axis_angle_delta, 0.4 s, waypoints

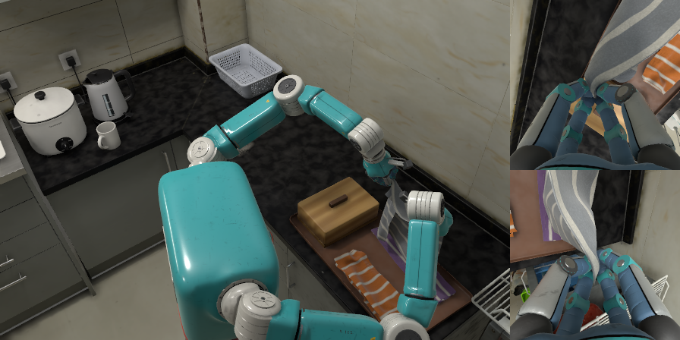R 576 -163 288, 48 24 -84, 81 -48 33, 0, tips 0 -3 123, 7 0 125, 0 8 128, -5 0 127. L 532 36 291, 40 1 -91, -7 -100 -4, 0, tips 0 6 123, 5 0 121, 0 -5 124, -5 0 127. Base. Camera -28 -786 1259, 15 71 -69, 96 -27 -7

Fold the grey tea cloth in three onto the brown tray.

right thumb: 0.0 3.3 -3.3; index: -4.5 0.0 -5.4; middle: 0.0 -5.3 -6.3; ring: 5.3 0.0 -6.2
left position: 0.0 0.0 0.0; thumb: 0.0 -3.4 -3.2; index: -4.0 0.0 -4.6; middle: 0.0 4.2 -5.3; ring: 4.8 0.0 -5.8
base: 0.0 0.0 0.0
